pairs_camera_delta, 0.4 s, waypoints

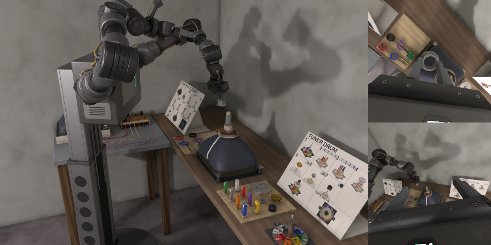R -19 -332 1238, 72 2 70, 68 19 -71, 110. L 204 -124 1820, 23 78 59, 76 24 -61, 36. Base. Camera 1650, -1 -93 -37

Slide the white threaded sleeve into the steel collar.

R: position x=+0 y=+0 z=+0 | L: position x=+21 y=+19 z=-110 rotation rx=-0.1 ry=+0.0 rz=+0.0 grip=-6 | base forward=+0 left=+0 turn_left=+0.0
